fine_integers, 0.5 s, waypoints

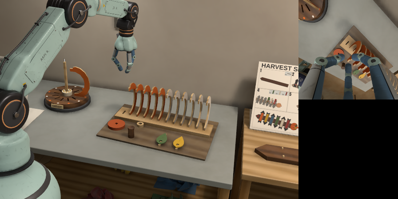R 618 -163 235, 1 2 -100, 13 -99 -2, 22, tips 0 -19 146, 16 9 146, -16 10 146. Base. Camera -773 -614 831, 87 21 -45, 25 -97 3
61786,-16281,23546,-31133,-2010,-167,2167,0,-1890,14628,1606,943,14634,-1631,972,14636,0,0,0

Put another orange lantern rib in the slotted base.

61147,-19833,20783,-31399,1304,-71,2191,0,-1908,14699,1622,921,14640,-1663,981,14649,2,4,0
